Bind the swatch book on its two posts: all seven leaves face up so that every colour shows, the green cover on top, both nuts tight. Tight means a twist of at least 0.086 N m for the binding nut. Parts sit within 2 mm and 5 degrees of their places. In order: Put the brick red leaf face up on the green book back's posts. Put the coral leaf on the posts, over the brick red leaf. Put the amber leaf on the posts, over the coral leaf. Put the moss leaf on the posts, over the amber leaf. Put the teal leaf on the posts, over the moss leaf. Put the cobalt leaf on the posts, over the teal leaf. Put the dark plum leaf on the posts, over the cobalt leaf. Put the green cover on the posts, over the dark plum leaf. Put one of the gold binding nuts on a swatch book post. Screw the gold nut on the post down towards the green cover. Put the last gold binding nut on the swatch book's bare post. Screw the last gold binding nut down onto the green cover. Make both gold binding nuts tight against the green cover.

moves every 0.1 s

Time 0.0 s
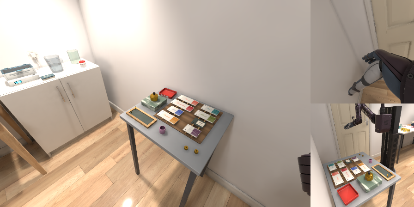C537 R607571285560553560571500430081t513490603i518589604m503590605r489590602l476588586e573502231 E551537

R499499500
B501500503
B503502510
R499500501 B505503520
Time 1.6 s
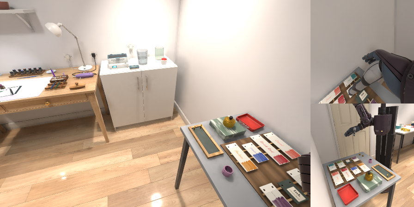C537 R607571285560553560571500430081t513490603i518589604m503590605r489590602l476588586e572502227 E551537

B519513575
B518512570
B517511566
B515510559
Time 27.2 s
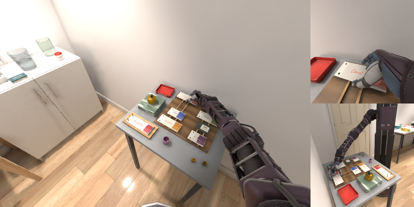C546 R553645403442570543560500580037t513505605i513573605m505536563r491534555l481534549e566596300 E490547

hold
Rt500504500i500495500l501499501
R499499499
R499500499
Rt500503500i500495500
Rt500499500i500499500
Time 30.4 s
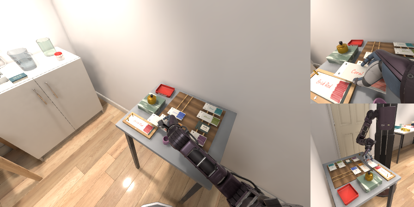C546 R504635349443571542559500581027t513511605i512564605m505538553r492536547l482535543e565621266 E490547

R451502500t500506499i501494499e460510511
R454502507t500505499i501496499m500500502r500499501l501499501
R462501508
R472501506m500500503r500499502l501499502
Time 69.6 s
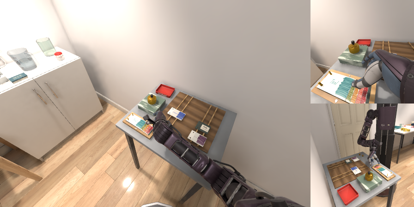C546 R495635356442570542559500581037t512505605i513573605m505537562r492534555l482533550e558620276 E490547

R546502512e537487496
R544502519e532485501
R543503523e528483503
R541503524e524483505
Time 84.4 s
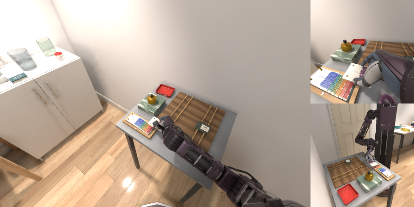C546 R499636350443571541558500581026t513512604i513564605m505537556r492535550l482534545e566619270 E490547

R449500515e452508521
R454500513e456503518
R461500511500500499500t500509499i501492499e463500515
R471500508t500510499i501490499m500500499r500500499l500501499
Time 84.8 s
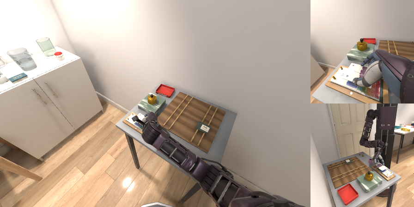C546 R481636356444572541558499581026t513512604i513564605m505537556r492535550l482534545e547621279 E490547

R481500505t500509499i500492499m500501498
R491499502t500507499i500494499m500500499l500500499
R497499500
Rm500500501r500500501l500499501
Rm500500501
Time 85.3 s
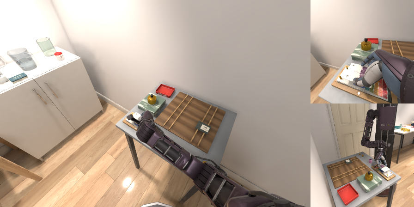C546 R477636357444572541558499581026t513512604i512565605m505537555r492535549l482534545e542621280 E490547

R499500500
R495501503
R489501505
R486502506
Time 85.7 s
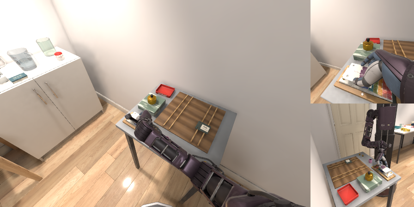C546 R475637358443572541558499581026t513512604i512565605m505537556r492535550l482534545e540621281 E490547

R487502506500501499500
R490502505
R494502503
R497502501
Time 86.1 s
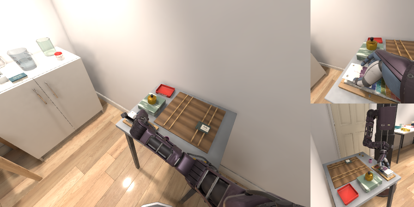C546 R471638360444572541559499581026t513512604i512565605m505537556r492535550l482534545e535620283 E490547

R499502500
R499502499
R499503499
R499504499
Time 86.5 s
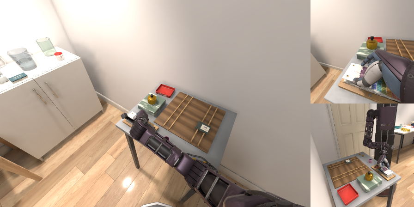C546 R471639361444572541559499581026t513512604i512565605m505537556r492535550l482534545e535620283 E490547

R500504499
hold
hold
R499500500
hold
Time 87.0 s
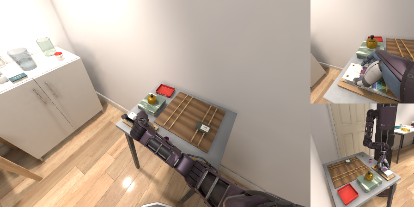C546 R471640361444572541559499581026t513512604i512565605m505537556r492535550l482534545e535620282 E490547

R499500499
R499501499
R499503499
R499504499
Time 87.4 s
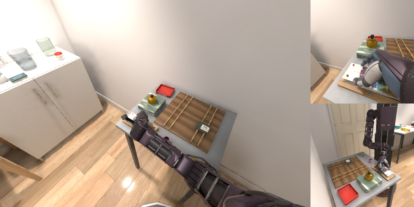C546 R471641361444572541559499581026t513512604i512565605m505537556r492535550l482534545e535620282 E490547

R499503499499500499500
R499502500
R499501500m500500501l501500500
Rt500503500i500497500m500500502r500500501l501500501
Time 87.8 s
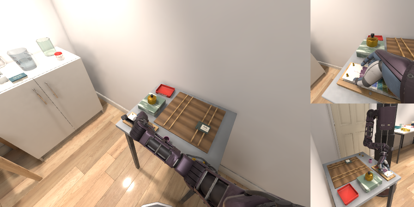C546 R471642361445573541559499581026t513512604i512565605m505537556r492535550l482534545e534620282 E490547

R500500499t500498500i500504500m500500504r500500502l501499503
Rt500494500i500508500m500500505r500498504
Rt500493500i500509500m500500505
Rr500499503l500500502
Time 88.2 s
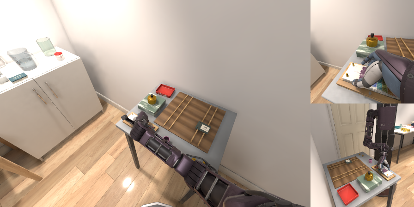C546 R471642361445573541559499581035t513507604i512572605m505537561r492533554l482533548e535620282 E490547

hold
Rt500499500
Rr500500501l500500501
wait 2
R502491499e505498504
R507483498
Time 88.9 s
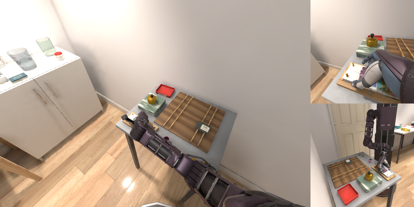C546 R471642360445573541559499581038t513505604i512574605m505537562r492534555l482533550e535620283 E490547

R522484497
R537490495500500501500
R547496494e544500490
R550499494501500501500e548497488
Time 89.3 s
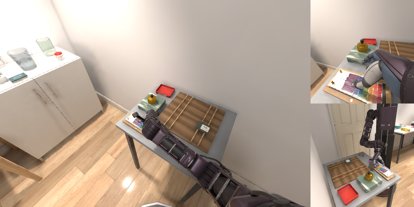C546 R486636359444572541559500581038t513505604i512574605m505537562r492534555l482533550e548620280 E490547

R552500494e549494485
R552501493e548491483
R552502493e548488482
R552501493501500501500e546485481
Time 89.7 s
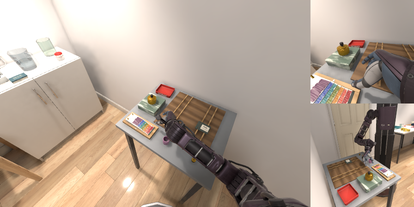C546 R505636356444572541559500581038t513505604i512574605m505537562r492534555l482533550e569616273 E490547

R552501493e545480480
R552501493
R552501494500500501500
R551501494
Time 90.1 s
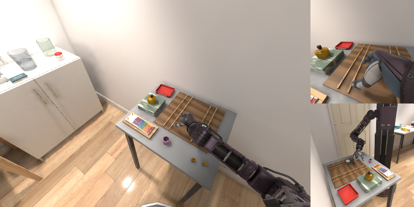C546 R531637353443570542559500581038t513505604i512574605m505537562r492534555l482533550e587607264 E490547

R553501494
R551501494e532466484
R547501494501500500500e526467487
R540501495
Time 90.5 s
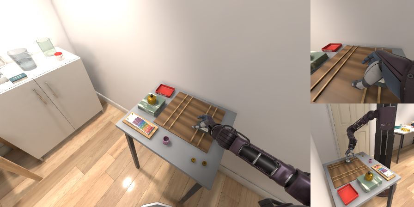C546 R551637350442570542559500581038t513505604i512574605m505537562r492534555l482533550e600593257 E490547

R529501496500501500500
R519501498
R509500499500500500500
hold
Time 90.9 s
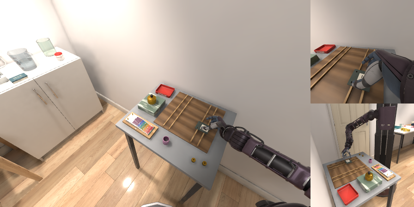C546 R562638349442569542559500581038t513505604i512574605m505537562r492534555l482533550e604587254 E490547

hold
hold
hold
R499506500
R499513500
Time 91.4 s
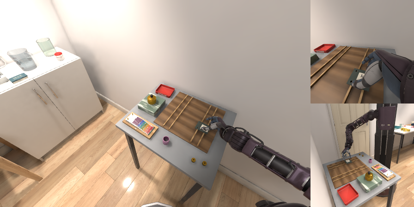C546 R562640349442570542559500581038t513505604i512574605m505537562r492534555l482533550e604588254 E490547

R499515499
R499513499t500505500i500496500
R499509500
R500506500t500505500i500496500
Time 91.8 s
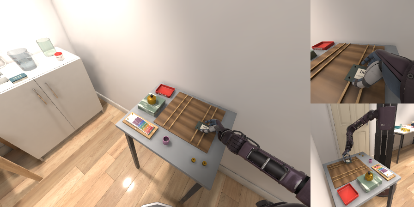C546 R562645348442569542559500581032t513509604i512570605m505537562r492534555l482533550e601592253 E490547

R499503500t500504500i500495500
R499501500t500504500i500495500
R499501500t499504500i500495500
Rt499504500i500495500
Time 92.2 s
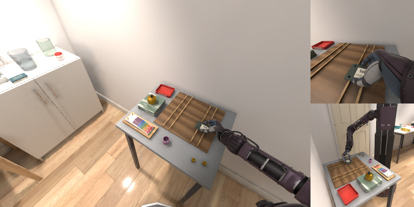C546 R562645349442569542559500581028t514511604i512567606m505537562r492534555l482533550e601593253 E490547

Rt499499500i500495500
Ri500494500
Ri500494500
Rt499500500i500494500
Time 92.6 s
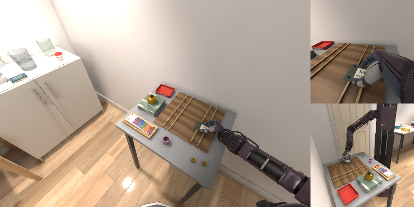C546 R563645349442569543559500581027t513509605i513562606m505537562r492534555l482533550e601593253 E490547

Rt499503500i500497499
Rt500508499i501493498m500499499r500500499l500500499
Rt500513498i501489497m500500497r500500497l500500498
Rt500515498i501487497l501500498
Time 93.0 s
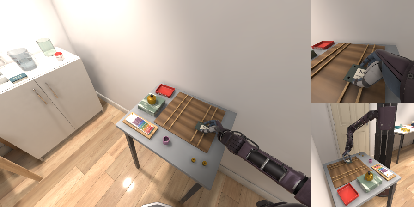C546 R562645349442569542559500581027t513509604i513562605m505537561r492534554l482533549e601593253 E490547

Rm500500497l501500498
Rm500500497r500500498l501500498
Rr500500498
R499499500
R499492500m500500497r500500498l500500498
R497482500t500513499i501489498r500500498
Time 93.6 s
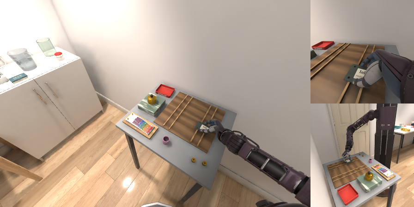C546 R562645348442570542559500581027t513509604i513562605m505537557r492533551l483533546e601592253 E490547

R485477501t500509500i501493499r500500498l500500498
R472479502t500508500i501494499r499501499l500501499e499499511
R459487504
R451495505t500508499i500492499r499502500
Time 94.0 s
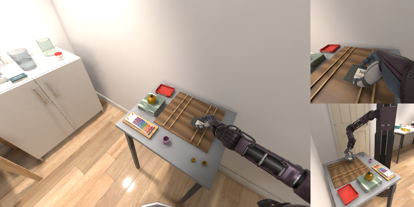C546 R554636349442570543559500581027t513510605i513562605m505537555r492534549l482533544e600593257 E490547

R447499506499500499500t500507499i500493499m500500501
R446500505l500500501
R447500505r500500501e466529518
R447501505500499500500m500500501e463526519
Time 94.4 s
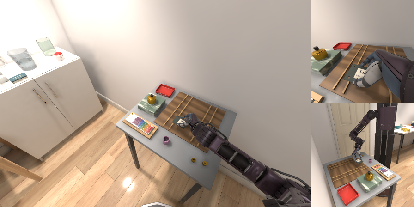C546 R529636352443571542559500581027t513510604i512562606m505537555r491535549l482534545e586607265 E490547

R448501505e461524518
R447500505e457522518
R447499505500500499500e456518518
R448500505e455514517
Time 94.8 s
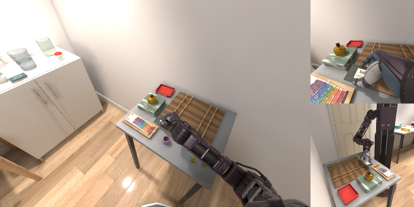C546 R507636355443571541559500581027t513510604i512562606m505537556r491535550l482534545e568617273 E490547

R448501505e454511515
R449500504e455508514
R453500504499499500500
R460500503
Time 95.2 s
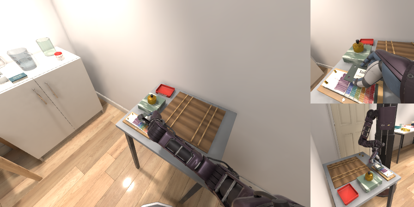C546 R486636357443571541558500581027t513510604i512562606m505537556r491535550l482534545e549620280 E490547

R471500502500500499500
R481499501
R490500500
hold
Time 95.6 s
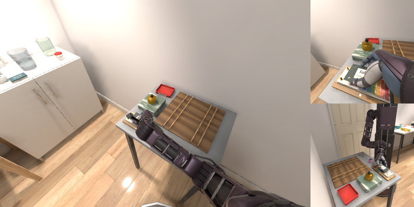C546 R477636358444572541558500581027t513510604i512562606m505537556r491535550l482534545e541620281 E490547

hold
hold
R495500502
R489501505500499500500
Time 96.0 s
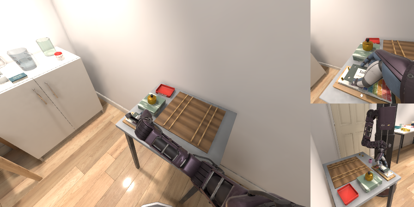C546 R475636359444572540558500581027t513510604i512562606m505537556r491535550l482534545e540620282 E490547

R486502507
R486501507
R490501505
R494501502
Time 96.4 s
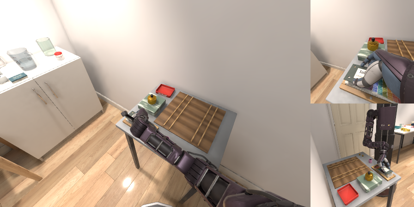C546 R471637362443572540558500582027t513510604i512562606m505537556r491535550l482534545e535619284 E490547

R497502501
R499502500
R500503499
R500504499500500499500
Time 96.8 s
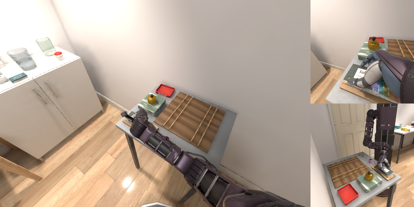C546 R470638362443572540558500582027t513510604i512562606m505537556r491535550l482534545e535619284 E490547

R499504499e502498502
R499503499
hold
R500501500
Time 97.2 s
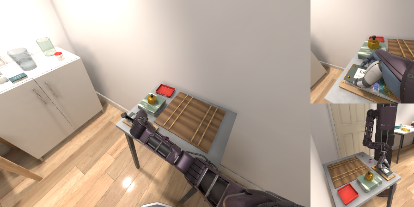C546 R470640362444572540557499582027t513510604i512562606m505537556r491535550l482534545e535619284 E490547

hold
hold
R499501499
hold
R499502499
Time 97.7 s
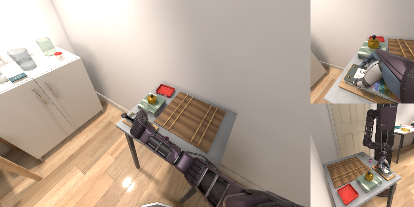C546 R470640362444572540557499582027t513510604i512562606m505537556r491535550l482534545e535619284 E490547

R499502499
R499502499
Ri501494499
Rt500504500i501498500m500500502r500500501l500500501
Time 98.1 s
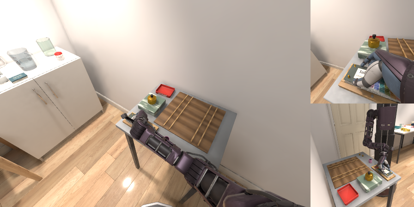C546 R470641362444572540557499582027t513510604i512562606m505537556r491535550l482534545e535619284 E490547

Rt500499500i500505500m500500504r500500503l501499503
Rt500495500i500511500m500500505l500500503
Rt500494500i500512500m500500505r500501503
Ri500508500m500500503r500500502l500500501
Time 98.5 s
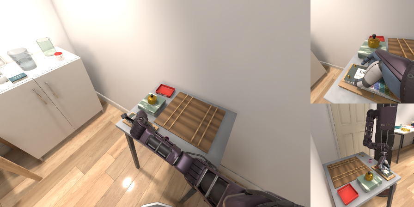C546 R470641362444572540557499582035t513507604i513571606m505537561r491535553l482534548e535619284 E490547

Rt500498500l500500501
hold
Rr500499501l500500501
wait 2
R500499499
R500494499e499494500
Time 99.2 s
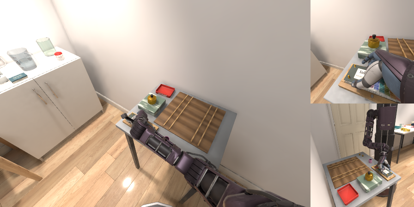C546 R470641362444572540557499582038t513505604i513574606m505537563r492534555l482533549e535619284 E490547

R499487500e499486500
R499480500e499480501
R499475499e500478501
R500472499e500477501
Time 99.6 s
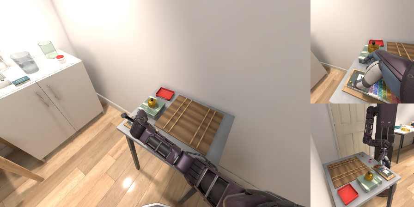C546 R470640362444572540557499582038t513505604i513574606m505537563r492534555l482533549e535620284 E490547

R500475499e499478501
R499479499e499479501
R499480499e499479500
R499478500e499478500
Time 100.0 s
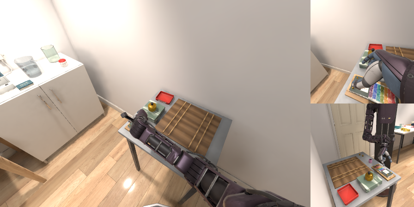C546 R470639362444572540558499582038t513505604i513574606m505537563r492534555l482533549e535620284 E490547

R499477499e499478501
R499479499e500479501
R500481499e500480500
R500480500e499479500
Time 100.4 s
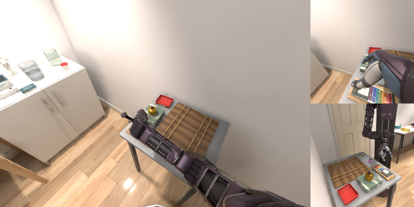C546 R470639362444572540557499582038t513505604i513574606m505537563r492534555l482533549e535619284 E490547

R499480499e499479500
R499483499e499479500
R499490499e499485499
hold
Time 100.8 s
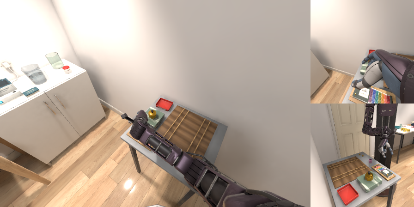C546 R470641362444572540557499582038t513505604i513574606m505537563r492534555l482533549e535619284 E490547

hold
hold
hold
hold
B500501499
